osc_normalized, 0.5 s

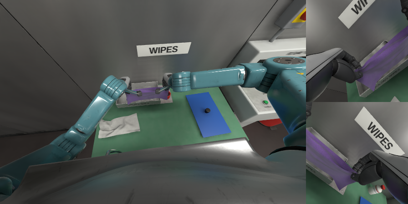R 464 -129 203, 11 0 -99, 99 -2 11, 0, tips 16 41 123, 24 54 125, 6 55 125. L 465 85 202, 11 0 -99, -99 1 -11, 0, tips 15 -42 123, 23 -55 125, 6 -55 125. Base. Head -7 58. Camera 95 -8 667, 52 -6 -85, -12 -99 0

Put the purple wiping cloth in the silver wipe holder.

[0.622, 0.338, -0.015, 0.001, -0.149, 0.003, 1.00, 0.000, 0.000, 0.000, 0.000, 0.000, 0.000, 0.000, 0.000, 0.000, 0.618, 0.338, -0.013, 0.003, -0.143, -0.001, 1.00, 0.000, 0.000, 0.000, 0.000, 0.000, 0.000, 0.000, 0.000, 0.000, 0.000, 0.000, 0.000, 0.000, 0.000]
